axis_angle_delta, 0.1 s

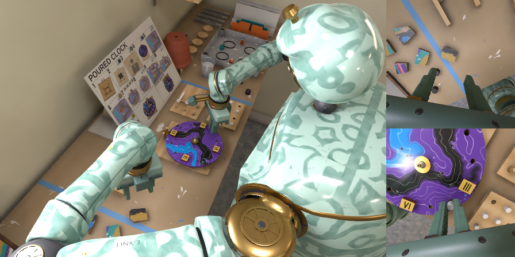R 349 -209 71, 0 0 -100, 77 -64 0, 11. L 364 172 157, 1 0 -100, -56 -83 -1, 50. Base. Camera 79 463 867, 31 -59 -75, -84 -54 9

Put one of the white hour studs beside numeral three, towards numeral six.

right position: 0.1 0.0 -0.4; rotation: -0.84 0.52 -0.16 0.1; gripper: 0.7
left position: 0.0 0.0 0.0
